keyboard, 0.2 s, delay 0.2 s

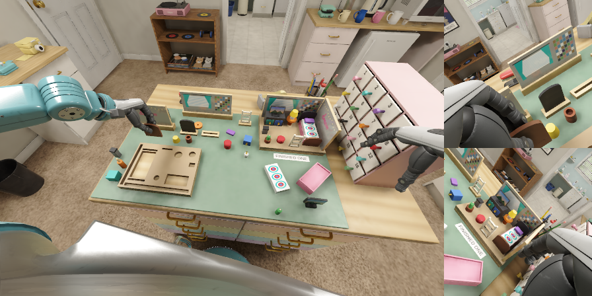R 377 328 195, 0 100 0, -10 0 100, 96, tips 15 -12 123, 21 106 124, 4 106 125. L -235 389 367, 26 97 -3, -12 0 -99, 1, tips 15 -37 124, 23 -54 125, 7 -54 125. Base. Head 14 54. Camera 525, 0 81 59, 100 0 0

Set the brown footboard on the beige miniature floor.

L> a6 f20 s3 x1
